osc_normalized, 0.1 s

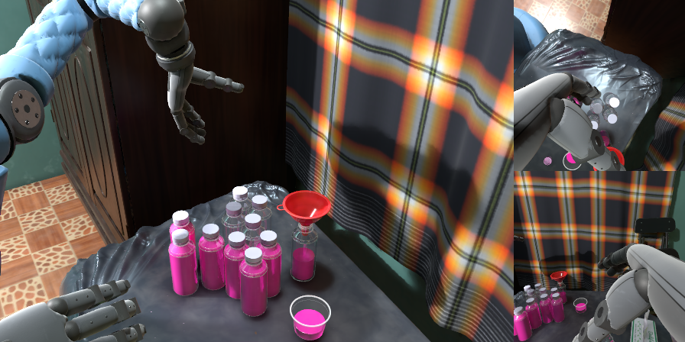R 485 -80 389, -8 75 -66, 84 41 36, 96, tips 17 -13 122, 29 106 123, 6 107 125, -18 107 121. L 473 466 377, 67 41 -61, 65 5 75, 96, tips 17 13 122, 29 -106 123, 6 -107 125, -18 -107 121. Camera 747 -378 791, -19 82 -53, 97 23 0

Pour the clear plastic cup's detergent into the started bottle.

[0.000, 0.000, 0.000, 0.000, 0.000, 0.000, -1.00, 0.000, 0.000, 0.000, 0.000, 0.000, 0.000, 0.000, 0.000, 0.000, 0.000, 0.000, 0.000, 0.061, -0.056, -0.061, -0.217, -0.069, 0.179, -1.00, 0.000, 0.000, 0.000, 0.000, 0.000, 0.000, 0.000, 0.000, 0.000, 0.000, 0.000, 0.000]
